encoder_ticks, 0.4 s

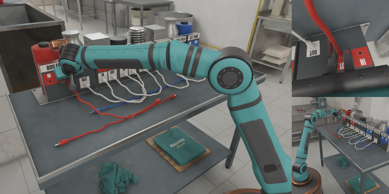R joints -59 25 72 -34 48 51, 650 787 124, 65 28 -71, -39 92 0, 16. Camera -301 641 568, 84 -21 -51, -23 -97 2
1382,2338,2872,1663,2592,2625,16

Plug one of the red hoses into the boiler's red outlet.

1389,2350,2854,1672,2590,2615,0
